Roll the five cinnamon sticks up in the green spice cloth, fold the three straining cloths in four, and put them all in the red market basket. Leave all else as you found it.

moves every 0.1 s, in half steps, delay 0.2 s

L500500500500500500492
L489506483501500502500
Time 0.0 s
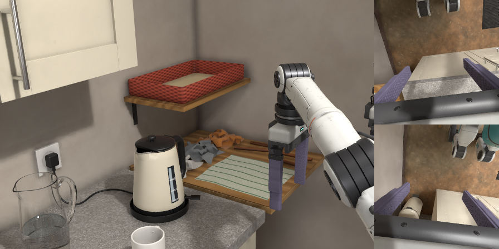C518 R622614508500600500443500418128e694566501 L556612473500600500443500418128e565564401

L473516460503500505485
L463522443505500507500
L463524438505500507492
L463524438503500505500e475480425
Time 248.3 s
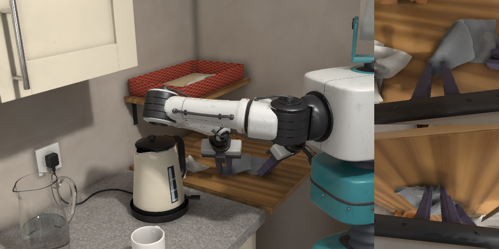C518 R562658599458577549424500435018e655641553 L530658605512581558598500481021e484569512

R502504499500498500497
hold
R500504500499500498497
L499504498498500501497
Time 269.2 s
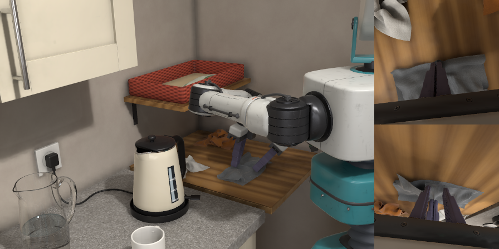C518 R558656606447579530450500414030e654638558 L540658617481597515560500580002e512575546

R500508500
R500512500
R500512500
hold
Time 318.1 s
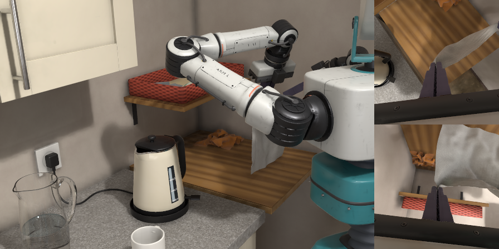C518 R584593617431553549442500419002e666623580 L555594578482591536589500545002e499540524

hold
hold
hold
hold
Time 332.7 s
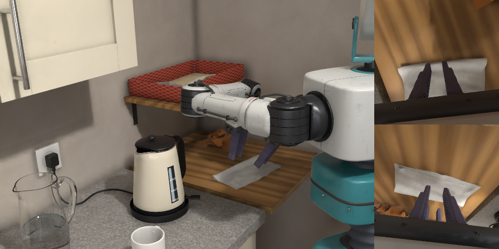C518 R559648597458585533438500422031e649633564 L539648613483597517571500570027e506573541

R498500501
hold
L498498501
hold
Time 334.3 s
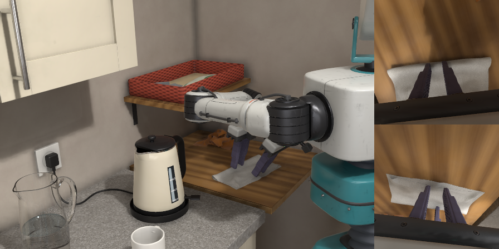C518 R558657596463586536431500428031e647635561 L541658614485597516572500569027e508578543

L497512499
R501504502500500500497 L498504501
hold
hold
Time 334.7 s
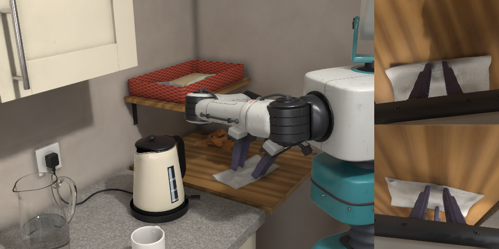C518 R557658596463586536431500427031e648635560 L541659614485597516572500569027e509579543

hold
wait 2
R500506500499500498497 L497504499500500500497
R500506500499500498508
R501506502499500498497
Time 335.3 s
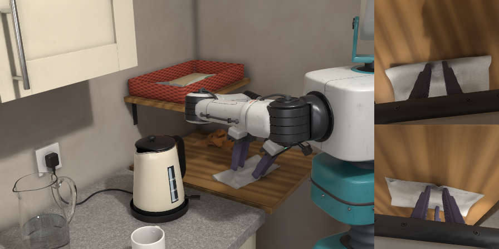C518 R557658596462585536431500427028e648635560 L541659614485597516572500569027e509579543

L498504501500500500496
hold
R502504499500500500497 L500504500500500500497
hold
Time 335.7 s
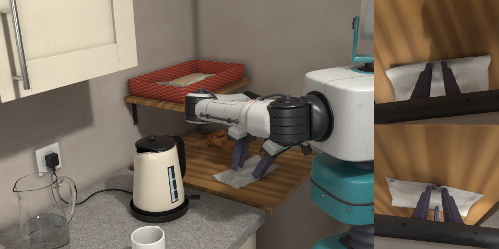C518 R557658596463586536431500427025e648635560 L541659614485597516572500569023e509579543

R501506502499500498497 L498504501498500501497
hold
R501506502499500498497 L500504500500500500497
hold
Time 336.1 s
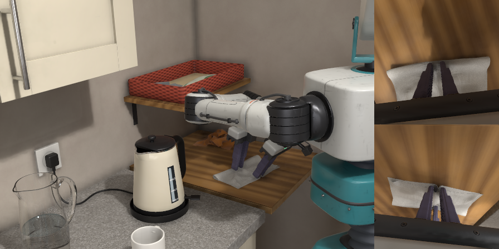C518 R557658596462585536431500427016e648635560 L541659614485597516572500569018e509579543

R502504499499500498497 L497504499500500500497
hold
R500506500500500500497 L500504500500500500497
hold
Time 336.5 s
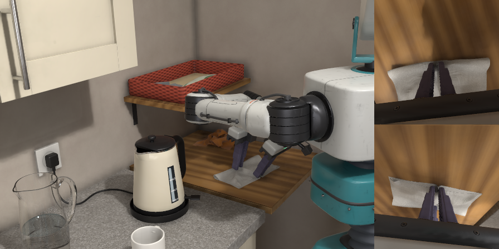C518 R557658596463586536431500427010e648635560 L541659614484597516572500569012e509579543

R503506501499500498497 L500504500500500500497
hold
hold
hold
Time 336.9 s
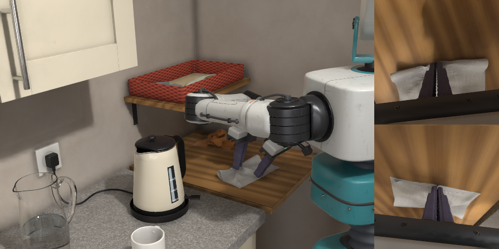C518 R557658596462585536431500427002e648635560 L541659614484597517572500569004e509579543

hold
R501506502499500498508
R501504502
R503498501500500500500 L499498498
R503492501 L499492498500500500500
R500484500501500502500 L498484501501500502500
R500478500 L500478500
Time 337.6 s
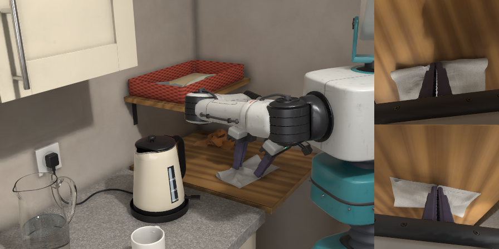C518 R558658596462586536431500427003e648635560 L541659614484597516572500569004e509579543

R500472500503498505500 L500472500504500502497
R500464500506496505500 L500466500505500504500
R501460502506496505500 L500460500506500505500e497472499
R501458502506496505500 L502456499505500507507
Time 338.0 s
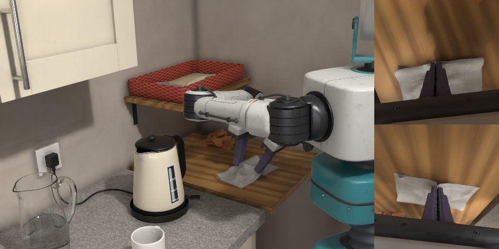C518 R558653596460584537432500427002e648635561 L541654614483597518572500569002e508577542

R501456502506496508500 L502456499505500507500
R502456503506496508500 L500456500506500505500
R501452504507494507500 L500454500506500505500
R502450503507492507500 L501450502506500505500
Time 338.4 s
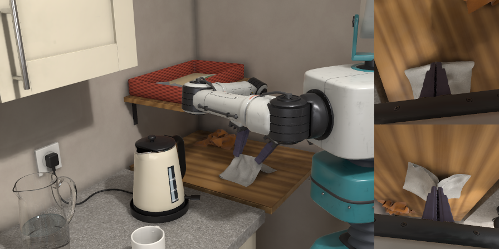C518 R558644597455580539434500425002e649633562 L541645613479595522572500569002e507571542

R503448505506492508500 L501448502505500507500
R506448508506492508500 L501448502505500507500
R506448508506494508500 L501448502506500505500
R505448507506494508500 L501448502506500505500
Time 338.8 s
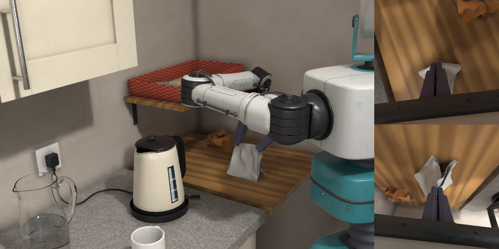C518 R558633597448575540438500421002e650632565 L541634614475593527572500569002e507566542

R502466503 L498466501
R501488502501498502500 L500488500501500502500
hold
hold
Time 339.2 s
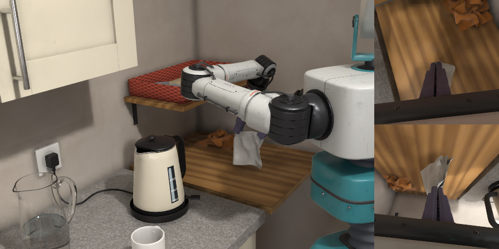C518 R560623599443571541442500419002e650630568 L542624614471591530572500569002e507561541

hold
hold
L501502502
hold
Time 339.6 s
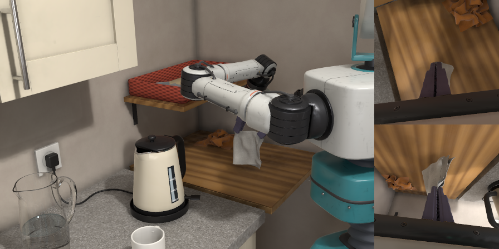C518 R560623599442571541442500419002e650630568 L542624614471591530572500569002e507561541

L500502500
hold
hold
hold
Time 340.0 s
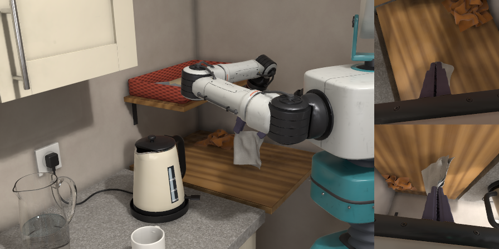C518 R560623599442571541442500419002e650630568 L542624614471591530572500569002e507561541

R500496500 L500494500
hold
L500498500
R499492503501500502500 L499494503
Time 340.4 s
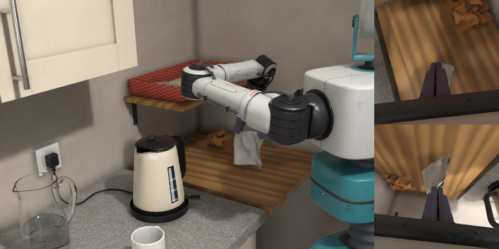C518 R560623599442571541442500419002e650630568 L542624614471591530572500569002e507561541

R500462514503496505500 L500464514504502502500
R501432526506492508500 L501432523506504505500
R504420531506490508500 L502420528507504507500
R504420531507490510500 L500420529507504507500
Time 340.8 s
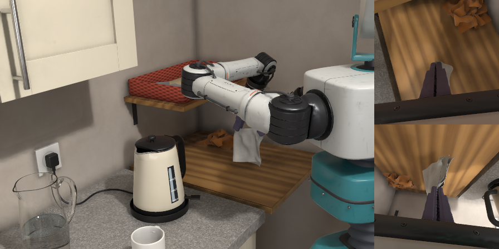C518 R559619600441569541443500418002e649628569 L542620615471590532573500569002e508559542

R501420530505492511500 L499422527507506507500
R501420530505492511500 L499420527507506507500
R500420529507492510500 L499420527507504507500
R502420528507492510500 L499420527508504504500
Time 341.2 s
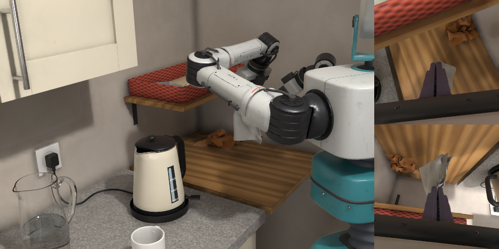C518 R560601607433563539449499414002e647621577 L542602621467587537575500566002e511551543

R501418526507494510500 L500420524509508506500
R499418523506498513500 L497418521510510508500
R500418522506498513500 L497418521510512508500
R500418522505498511500 L499418520509512506500
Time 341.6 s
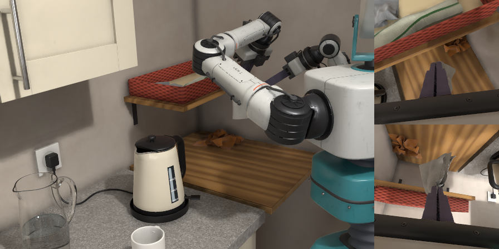C518 R560583613427556538454500411002e645612583 L542584627466583543578500562002e516544543

R500418522505500511500 L499418520509512506500
R499416520505500511500 L497416521509512506500
R498416518505498511500 L497416521512512507500
R498416518507498510500 L499418520512512507500
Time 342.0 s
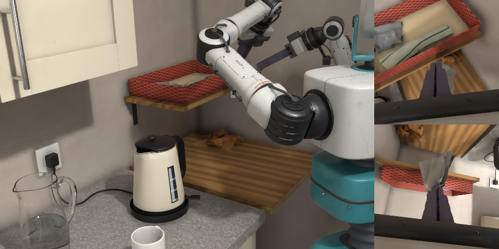C518 R560565618422548539455499411002e642602588 L541566631466578552583500555002e519537541

R500416517508498512500 L499418520509512506500
R500424517505498511500 L497424517509510506500
R501456509503500508500 L498456511
R501486502 L498488504
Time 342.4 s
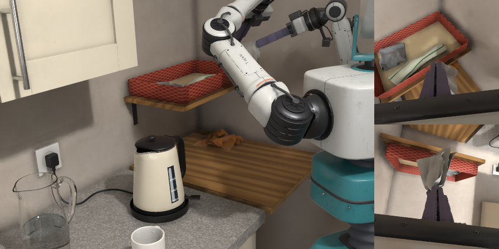C518 R560547622418540540457500410002e640590592 L541547636468573560588500547002e523530540

L498500501
hold
hold
hold
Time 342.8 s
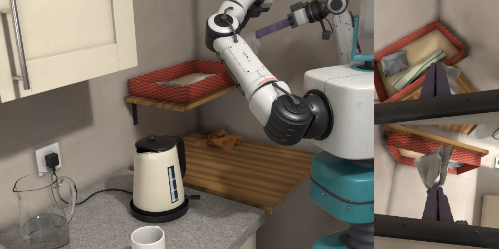C518 R560541623416537540457500410002e639587592 L541542637468571563589500545002e524528539

hold
R500500500
hold
hold
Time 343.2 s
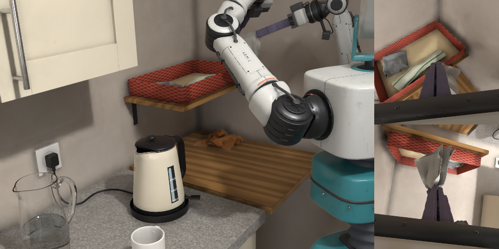C518 R560541623416537540457500410002e639587592 L541542637468571563589500545002e524528539

hold
hold
hold
hold
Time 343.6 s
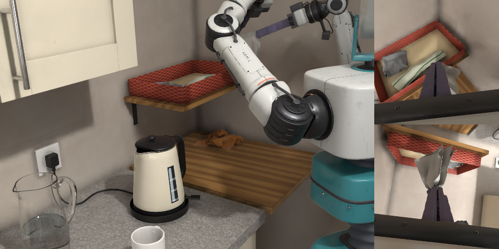C518 R560541623416537540457500410002e639587592 L541542637468571563589500545002e524528539

hold
hold
B503500505
B511500520
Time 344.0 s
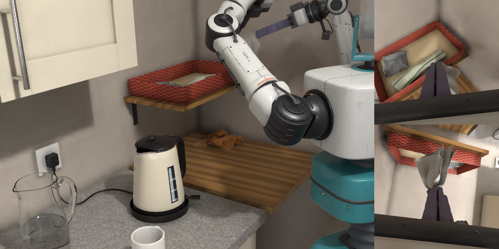C518 R560541623416537540457500410002e639587592 L541542637468571563589500545002e524528539

R498496501 L497496502 B521501537
B527501549
R494500502 L492502503 B528501551
R499500498500498500500 B523501543
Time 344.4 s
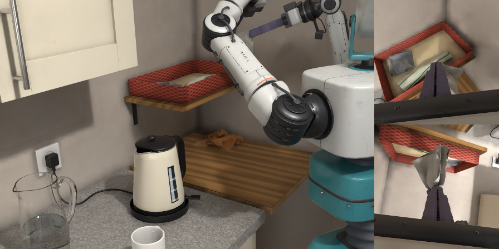C518 R551540624414537535462500408002e631587598 L532541636464571561586500551002e520528538

B514501526
R506496498
R509502499 L507502500
hold
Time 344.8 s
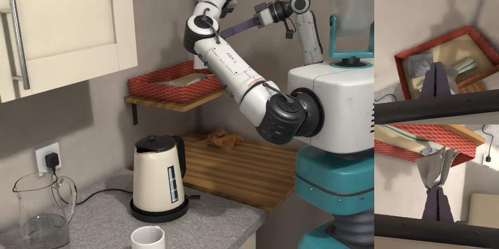C518 R529541624410538523475500403002e613587608 L508541634458571556579500561002e511528535

R501502502500502500500
hold
hold
hold
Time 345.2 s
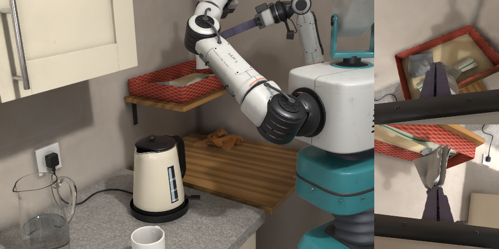C518 R531541624410537524474500403002e614587608 L510542634457571556579500561002e511528535

hold
hold
R500500500
hold
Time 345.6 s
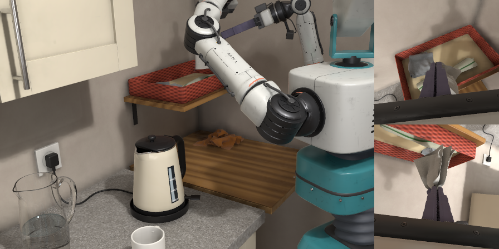C518 R530541624410537524474500403002e614587608 L509542634457571556579500561002e511528535

R487496513500502500500 L490494517504508502500
R465492534501504502500 L471492542508520504500
R449494547501504502500 L457496558511526505500
R449498549501504502500 L455498562513528505500
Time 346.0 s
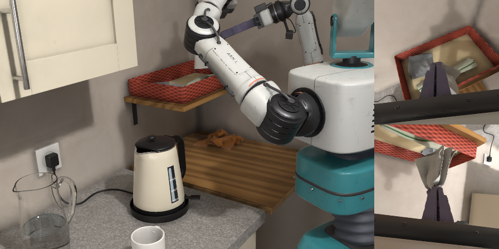C518 R529541625411537525473500404002e614587608 L509541635458570558581500559002e511528535

R452498547501504504500 L460496559513530505500
R454498546501506504500 L462496555512530507500
R456498545502506503500 L461496553512530507500
R457498544502506503500 L463498552513528505500
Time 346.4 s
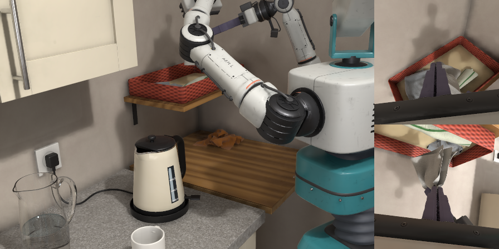C518 R518540635411536527471500404002e611582607 L500540648470564571591499540002e507534536

R462504540 L467506547513522505500
R467516537500500500500 L469516540511514505500
R473524535499498498500 L472526536507510503500
R475530534499496498500 L473532535506508501500
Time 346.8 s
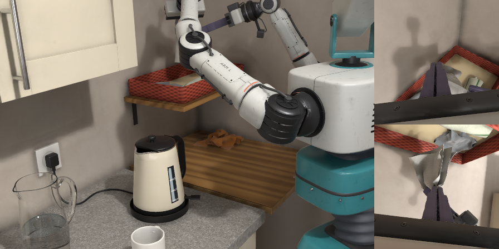C518 R509540645411535530467500405002e609578606 L492540659483556581598500521002e507539539

R477536530501496497500 L475534531506506501500
R479536526501498497500 L478536525507506503500
R482536510499496496500 L482538512
R484538491497494492500 L484538494497498499500
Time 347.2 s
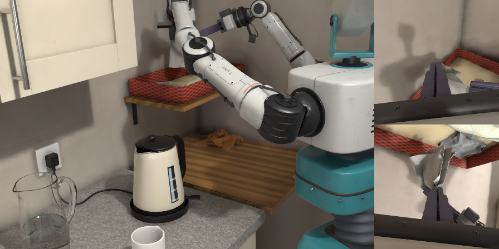C518 R503547653411537528470500405002e608575605 L486547667488552585599500514002e510544543

R484540480496494491500 L485540481494494499500
R484540477498494489500 L483540475494492499500
R482536474498494489500 L483536475492494498500
R481528472497496492500 L482528474491494497500
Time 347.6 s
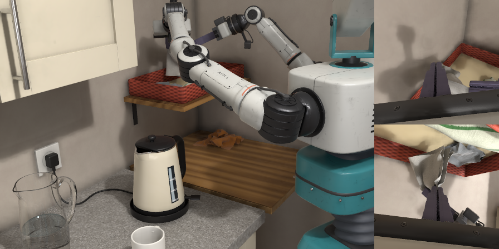C518 R499555652412542524473500404002e606575604 L482555666487552584599500515002e505549541

R482522474498496494500 L482522474491494497500
R481522472500496493500 L481522472492496498500
R480520470499498491500 L479522473490496500500
R480520470497498492500 L479520473489494498500
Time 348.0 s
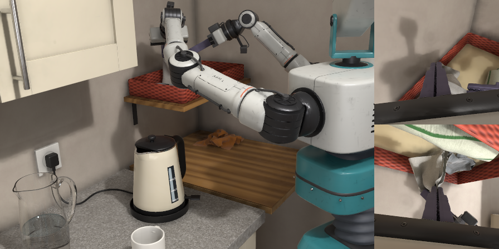C518 R495562647415548521476500403002e604576602 L478562661484557580598500520002e500551537

R481520472498498494500 L481520472491494497500
R482520474498498494500 L481520472492494498500
R481522472498498494500 L479524473492494498500
R481524472498498494500e493496493 L480524475491492497500
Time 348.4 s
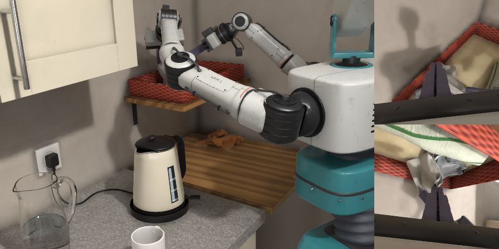C518 R491566640417553519478500402002e601575599 L474566655482563575597500524002e497551535

R480526475498500494500e497494495 L483526475491492497500
R483526475498500494500e497496495 L483526475493492497500
R482524474499500496500e497498495 L482528474493492497500
R480526475499500496500e494500492 L480526475493492497500
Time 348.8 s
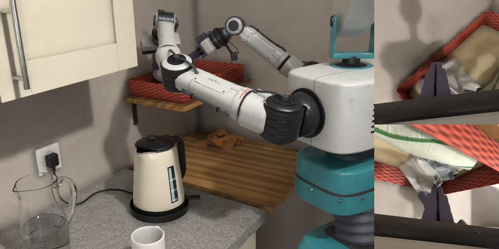C518 R486572634420557517479500402002e599574597 L469572649479568570596500529002e494552532

R482526474498500494500e490492490 L480526475491492497500
R482526474498498494500e493492490 L482528474491492497500
R488518482e497494495 L486518480
R494510492499500498500 L494508492497498499500
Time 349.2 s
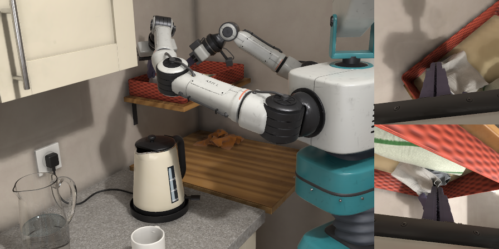C518 R482578629422560517479500402002e597573595 L465578643476573564594500535002e492553529

hold
hold
hold
hold
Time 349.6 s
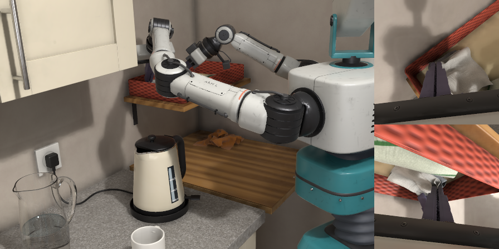C518 R480580626423562516479500402002e597572595 L463580641475575562593500537002e491554528

hold
R500504500 L500502500
L500504500
hold
hold
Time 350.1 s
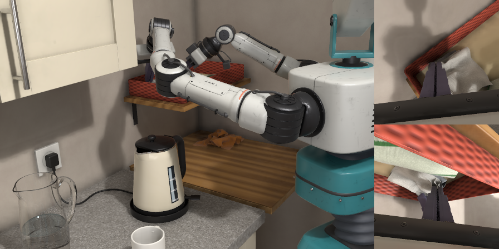C518 R481580626423562516479500402002e597572595 L464580641475575562593500537002e491554528

hold
R500500500500500500510 L500500500500500500510
R500500500500500500506 L500500500500500500506
hold
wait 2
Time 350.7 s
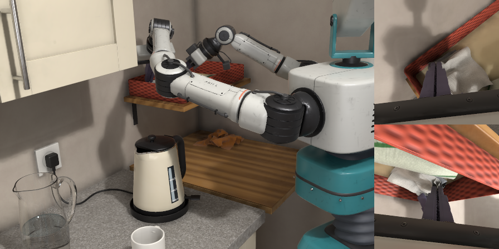C518 R481581626423562516479500402006e597572595 L463581641475575562593500537002e491554528

R500502500
R500502500500500500505 L500500500500500500506
hold
L500502500
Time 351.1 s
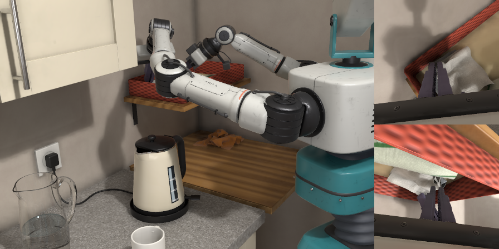C518 R481581626423562516479500402007e597572595 L463581641475575562593500537006e491554528

hold
hold
hold
R500500500500500500506 L500500500500500500506
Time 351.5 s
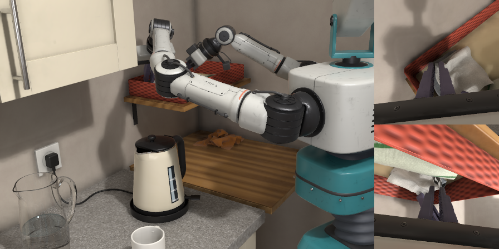C518 R481581626423562516479500402012e597572595 L463581641475575562593500537012e491554528

hold
R503496501 L500494500
R504484499499500503500 L504484499503502501500
R507474500501500504500 L507474500
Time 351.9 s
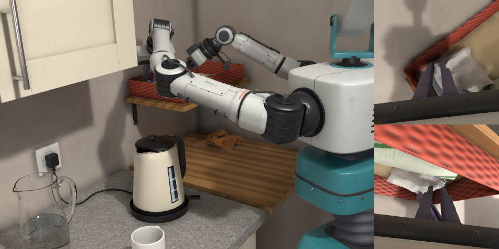C518 R481581626423562516479500402018e597572595 L463581641475575562593500537018e491554528

R508470502501500504500 L507470500503502501500
R511466502502500506500 L513466501503502501500
R518464502503502508500 L521464503504502502500
R527464504503504508500 L528462505
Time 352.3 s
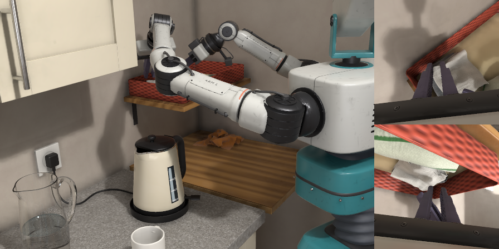C518 R482575626421559517479500402018e598572596 L465575640476573564593500536018e491553528

R532462505501502509500 L531462506504500502500
R535460505501502509500 L535462505504500502500
R538460506501502509500 L535460505504500502500
R531466506502502506500 L529466504
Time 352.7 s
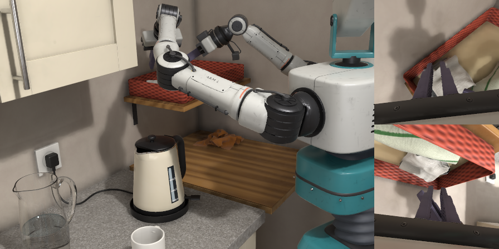C518 R488567627418553519477500403018e602575600 L471567641475571566594500535018e492549528

R517486503 L517484503503500501500
R503496501 L504496502
R497502499500500500500 L497502499
hold
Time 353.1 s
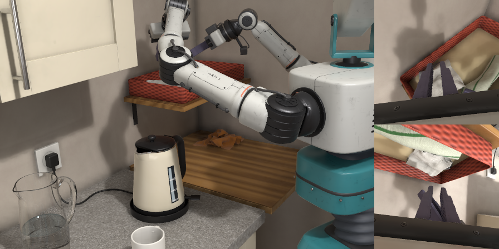C518 R494561628416550521476500403018e606577603 L476561642474569567593500535018e494546529

R500500500
hold
hold
Re495508493
Re486516483
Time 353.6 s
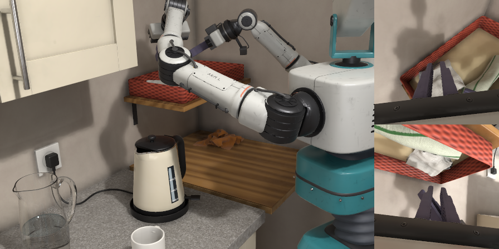C518 R494561628416550521476500403018e606577603 L476561642474569568594500535018e493546528

Re479518476
Re480514477
hold
hold
